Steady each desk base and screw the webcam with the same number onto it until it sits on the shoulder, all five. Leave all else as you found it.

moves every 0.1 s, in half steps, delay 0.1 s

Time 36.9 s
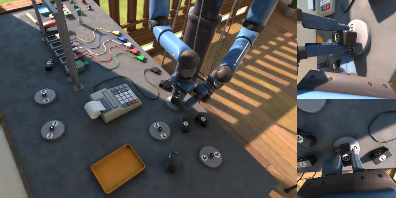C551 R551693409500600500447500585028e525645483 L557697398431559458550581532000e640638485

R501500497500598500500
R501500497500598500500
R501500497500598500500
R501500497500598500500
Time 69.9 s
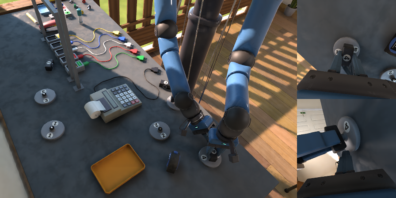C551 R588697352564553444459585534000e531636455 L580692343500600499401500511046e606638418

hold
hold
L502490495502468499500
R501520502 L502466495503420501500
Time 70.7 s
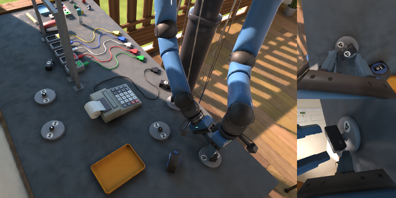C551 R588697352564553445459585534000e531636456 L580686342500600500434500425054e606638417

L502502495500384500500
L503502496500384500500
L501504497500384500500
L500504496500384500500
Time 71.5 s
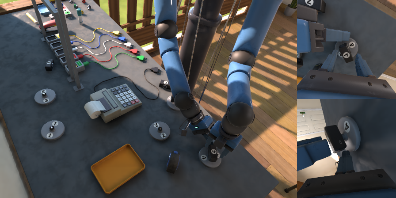C551 R588697352564553445459585534000e531636456 L580686342500600500588500453054e606638417

L503502496500382500500
L501504497500384500500
L499504498500384500500
L500502496501384502500
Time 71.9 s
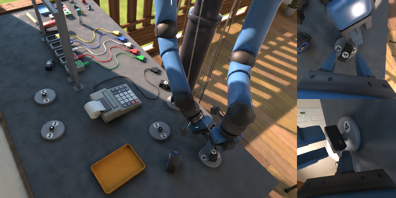C551 R588697352564553445459585534000e531636456 L580686343500600500592500540054e606638417

L500502496501384502500
L501502497500384500500
L499502498500384500500
L500502496500384500500
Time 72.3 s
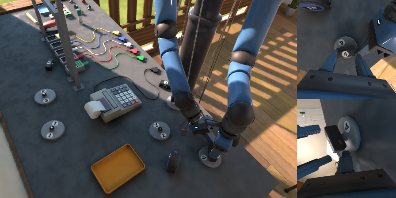C551 R588697352564553445459585534000e531636456 L580686343500600500515500599054e606638417

L500504496500384500500
L500504496500384500500
L500504496501384502500
L500508496501384502500
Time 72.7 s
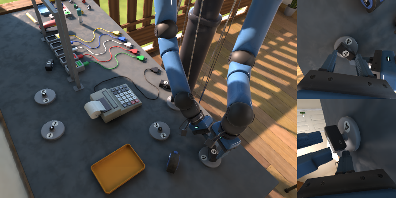C551 R588697352564553445459585534000e531636456 L580686342500600500432500573054e606638417

L500522496500416500500
L501540497500464500460
L501536497500492500460
L501516497500500500460
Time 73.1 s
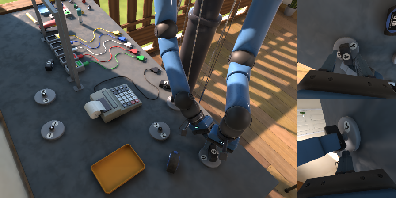C551 R588697352564553445459585534000e531636456 L580692342500600500414500552054e606638417

hold
hold
L502504495502500499460
L501504497502500499467
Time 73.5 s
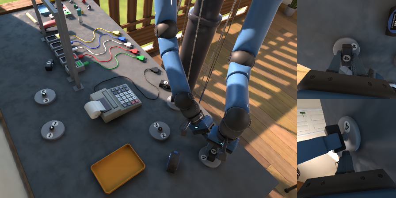C551 R588697352564553445459585534000e531636455 L580692342500600500414500552028e606638417

hold
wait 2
L502502499500516500500
L503502501500536500500
L503502501502564499500
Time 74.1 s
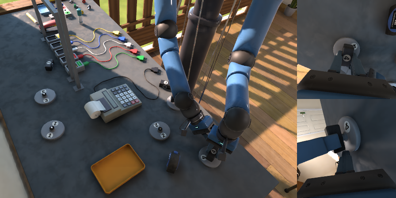C551 R588697352564553445459585534000e531636456 L580692343500600499419500559028e606638418

L504502500502588499500
L504502500502598499500
L504502498502596499500
L502502499502574499500
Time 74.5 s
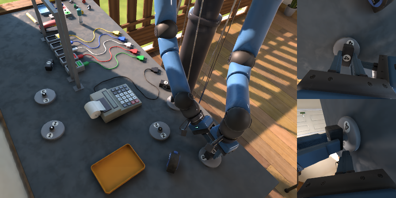C551 R588697352564553445459585534000e531636456 L580692342500600499472501596028e607638418

L502502499502548499500
L503502501502536499500
L503502501502534499500
L503502501502534499500
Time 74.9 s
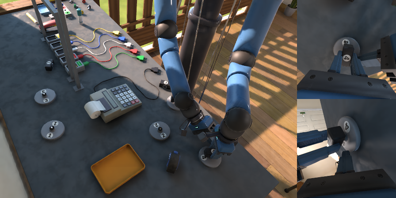C551 R588697352564553445459585534000e531636456 L581692342500600499510501600028e607638418

L502502499504540498500
L502502499504564498500
L502502499502584499500
L502502499502570499500
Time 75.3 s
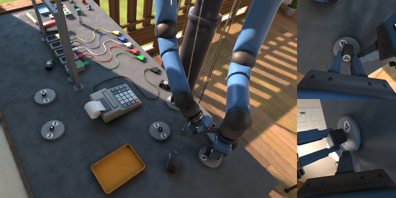C551 R588697352564553445459585534000e531636456 L580692342500600499549501587028e606638417

L502502499502546499500
L503502501502536499500
L503502501502534499500
L502502499502534499500
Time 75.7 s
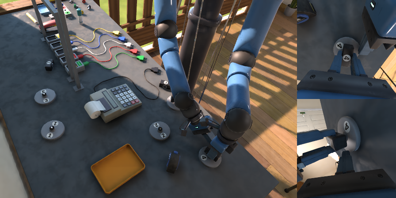C551 R588697352564553445459585534000e531636456 L580692341499600499577501564028e606638417

L500502500502540499500
L500502500502564499500
L500502500502588499500
L500504500502598499500
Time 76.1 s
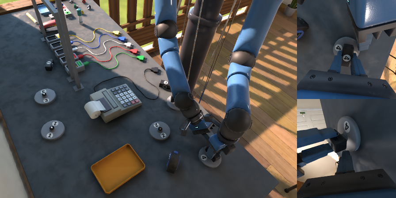C551 R588697352564553445459585534000e531636456 L580692341499600499598501518028e606638417

L500504500502602499500
L498504501502602499500
L499504503502598499500
L501502502502578499500
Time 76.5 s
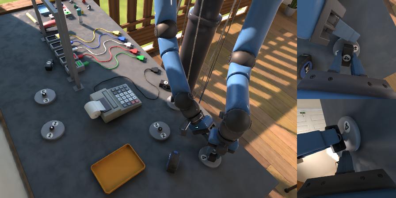C551 R588697352564553445459585534000e531636456 L579692341500600499584500445028e606638416

L501502502502556499500
L501502502502548499500
L501502502502544499500
L501502502502534499500
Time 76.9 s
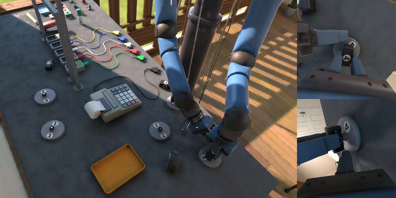C551 R588697352564553445459585534000e531636456 L579692341499600499560500420028e606638417

L503502501502524499500
L503502501502518499500
R501502497500500500500 L501502497500500500500
hold
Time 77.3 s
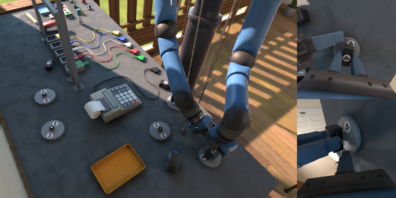C551 R588697352564553444459585534000e531636456 L579692342499600499547500412028e606638417

hold
hold
hold
L500502500500500500515
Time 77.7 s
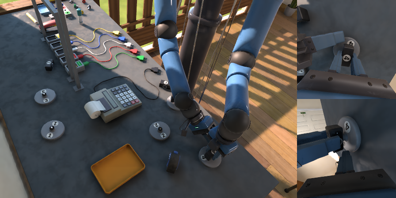C551 R588697352564553444459585534000e531636456 L579692341500600500549500413028e606638417

hold
hold
hold
hold
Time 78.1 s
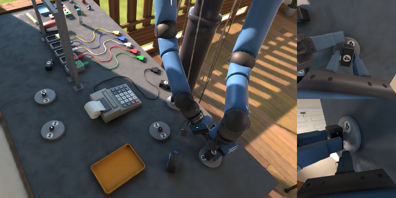C551 R588697352564553445459585534000e531636456 L579693341500600500549500413043e606638417

R502500499
R500496500
R500494500
hold
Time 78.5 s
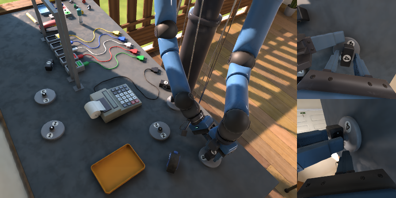C551 R588696352564553445459585534000e531636456 L579693341500600500549500413043e606638417

L500498500
hold
hold
R497488506494496506500 L501486502498498501500
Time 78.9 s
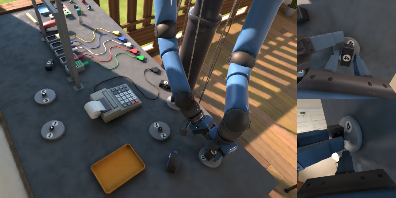C551 R588696352564553445459585534000e531636456 L579693341500600500549500413043e606638417

R490472519485488515500 L499464503496496502519
R478458535479486520500 L499444510495486503500
R468452542477486524500 L497430520489468506500
R458452548476490527500 L497434536485448510500
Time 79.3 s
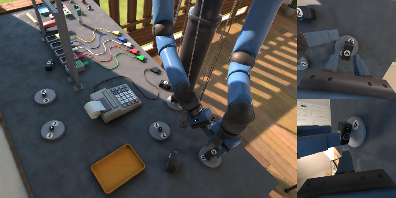C551 R582687359560555442441580515000e528641468 L579679344497600492565496424053e607639420

R446454552478494526500 L496450550485432515500
R436458558480498527500 L496470559487420518500
R425460564483504527500 L496484564491416521500
R418464570487508523500 L496498573500416521500
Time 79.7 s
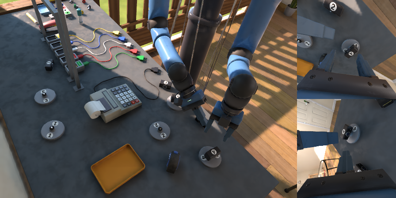C551 R569678371550558435428569506000e522646487 L578673355491598481594502467062e611645436

R412470573491512521500 L497510582510414518500
R410480577494516519500 L496524584517414511500
R408490578496518518500 L499536585523416505500
R417498569499518514500 L500544575526426502500
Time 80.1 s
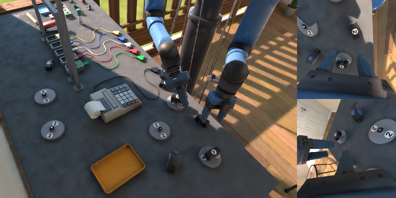C551 R549673389533561428419558511000e518646510 L578678374494599487594510533062e616646449

R432500555500518509500 L499548557523440496500
R450500541502514504500 L501546536518456495500
R464498531502510499500 L501538518511470496500
R478498519502508499500 L501522506506484499500
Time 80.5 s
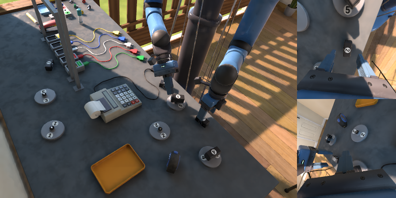C551 R537673399523562425419555521000e519643522 L578688383500600500575500566062e617646451

hold
R498500501500500500500 L500500500
L500500500500500500500
L500500500500500500490
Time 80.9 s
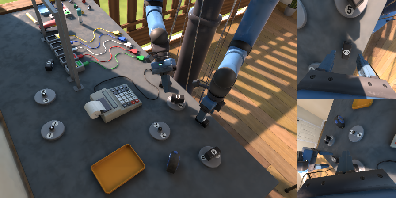C551 R536673400523562425419555521000e519643523 L578689383500600500575500566062e617646451

L500510500
L500528500
L500536500
L500536500
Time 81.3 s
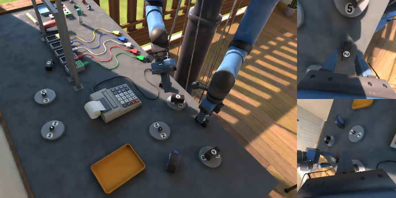C551 R536673400523562425419555521000e519643523 L578695383500600500575500566052e618647452

L500530500
L500522500
L500514500
hold
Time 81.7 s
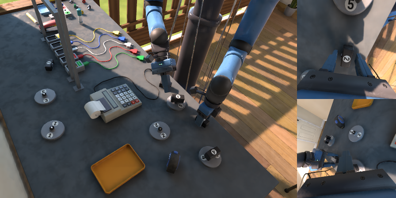C551 R536673400523562425419555521000e519643523 L578699383500600500575500566052e618647452

hold
L500500500500498500460
L500500500500498500460
L500498500500500500460
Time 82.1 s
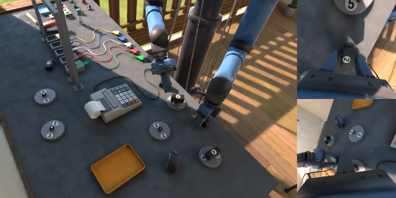C551 R536673400523562425419555521000e519643523 L578699383500600500574500567052e618647452

hold
L498500501500500500460
hold
hold
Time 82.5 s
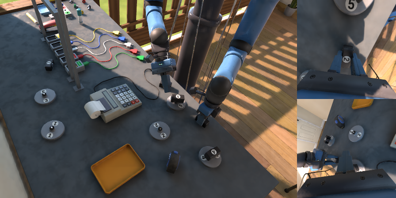C551 R536673400523562425419555521000e519643523 L578699383500600500574500567028e618646452

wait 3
L497474499496500502500
L491444496491496505500
L467424486483482514500
L440414478477468524500
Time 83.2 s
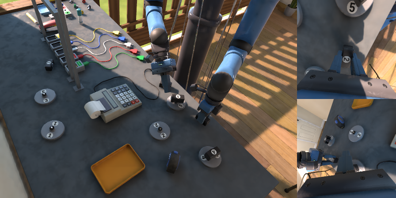C551 R536673400523562425419555521000e519643523 L576691382497600495572506569028e618647453

L412426468477456529500
R503502496501502497500 L392450461483446532500
R508512477506510481500 L383476461497444524500
R515526457511520462500 L385496465514448513500
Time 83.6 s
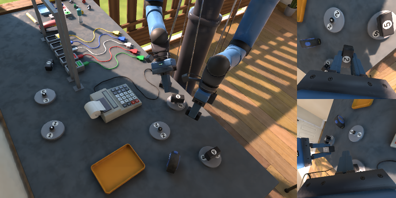C551 R537674398524562425423559525000e519643521 L552677375481595476534529590028e612646446

R521548438515526448500 L400514471525452500500
R524562427518530442500 L420526478529456491500
R520560432518528449500 L439536485528464485500
R510550444515522460500 L457542492524470485500
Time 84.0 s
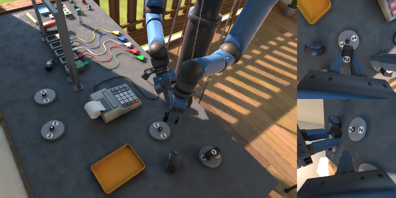C551 R542686383533560427459579546000e520646506 L533683369493599492503508600028e594640429

R502536458511514474500 L476540497517478489500
R498522471507510487500 L491532500510486492500
R499510485502506495500 L498518501
R501502497 L501504502500498500500
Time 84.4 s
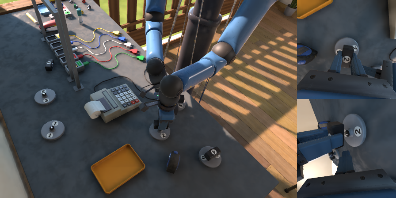C551 R542692376535559428474580554000e520647498 L530690369500600500491500600028e588636424

hold
hold
R497512499 L501502502
R495522498
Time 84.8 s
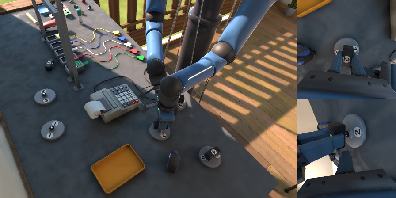C551 R542692376535559427474581553000e520647498 L530690369500600500491500600028e588636424

R495522498500498500500 L500502500
R497516499 L500504500
R498510501 L501504502
R498506501 L501504502
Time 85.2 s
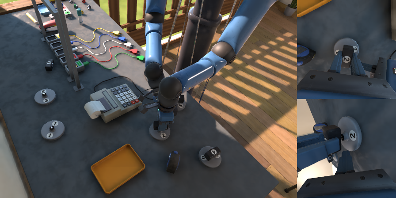C551 R541697376536559428474581553000e520647497 L530691369500600500491500600028e588636424

R500506500 L500504500
R500506500 L500504500
R500508500 L501506502
R502510499 L500506500
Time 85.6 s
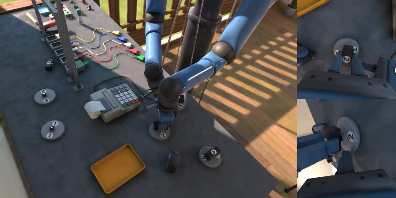C551 R541697376536559427474581553000e520646497 L530692369500600499491501600028e588636424

R502512499
R502512499503500501500
hold
hold
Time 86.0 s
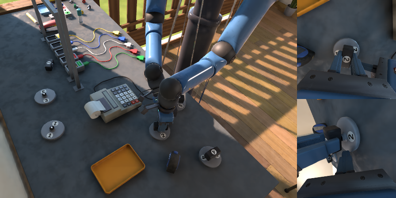C551 R541697376535558427474581552000e520646497 L530692369499600500491500600028e588636424

R502516499 L500504500500546500500
R502520499 L500504500500592500500
R502522499 L500504500502606499500
L500504500502608499500
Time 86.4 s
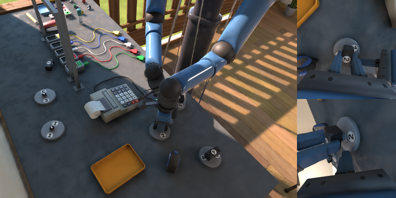C551 R541697376535558426474582552000e520646497 L530692369500600500534501594028e588636424

L500502500500610500500
L500502500499610498500
L500502500499608498500
L500504500502608499500
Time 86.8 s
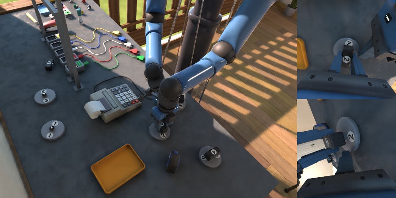C551 R541697376535558426474582551000e520647497 L530692369499600499596501528028e588636424

L500504500501610497500
L500502500501610497500
L500502500500608500500
L500502500500608500500
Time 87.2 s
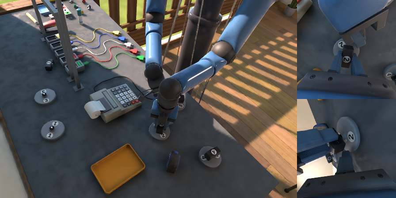C551 R541697376535558426474582551000e520647497 L530692369500600500590500457028e588636424

L500502500502610499500
L500502500502610499500
L500502500502608499500
L500502500500608500500
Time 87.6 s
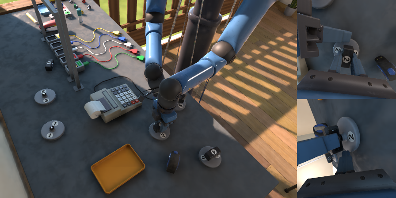C551 R541697376535558426474582551000e520647497 L530692369500600500529500404028e588636424

L500502500500610500500
L500502500502608499500
L500502500501608497500
L500502500500610500500
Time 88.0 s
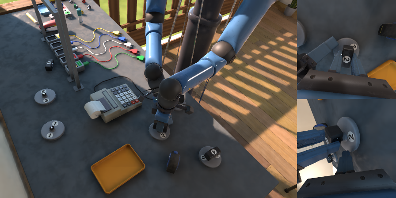C551 R541697376535558426474582551000e520647497 L530692369500600500450500414028e587636424

L501502502500610500500
L501502502502608499500
L500502500502608499500
L501502502502608499500
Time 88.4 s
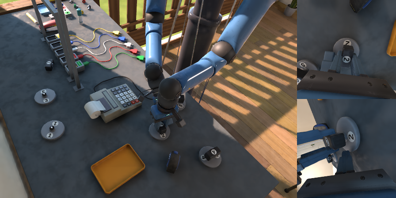C551 R541697376535558426474582551000e520647497 L529692369500600500402500479028e588636424

L501502502500610500500
L501502502500602500500
L500502500502562499500
L500502500502522499500
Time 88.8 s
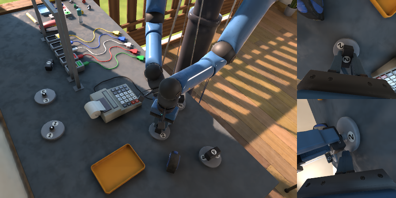C551 R541697376535558426474582551000e520647497 L530692369499600499415500552028e588636424

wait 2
L501502497
hold
L499502498500500500500
hold
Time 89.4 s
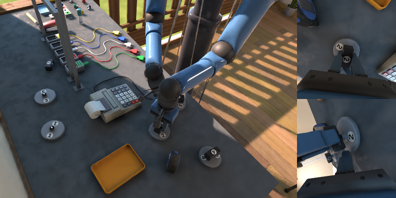C551 R541697376535558426474582551000e520647497 L530692369500600500417500556028e588636424

L499502498500500500526
hold
hold
hold
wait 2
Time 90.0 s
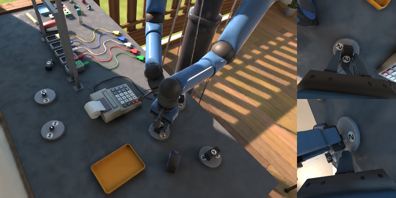C551 R541697376535558426474582551000e520647497 L529692370500600499417500556054e588636424

L500500496500496500500
L500482496502460499500
L501460497502414499500
L500466496500390500500
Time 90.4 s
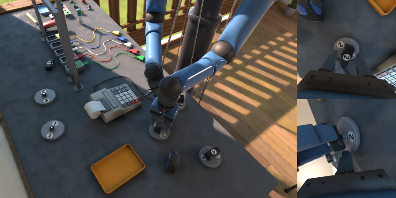C551 R541697376535558426474582551000e520646497 L530687370500600500403500525054e587636424

L500488496500384500500
L500500496500384500500
L500502496500384500500
L500502496503384501500
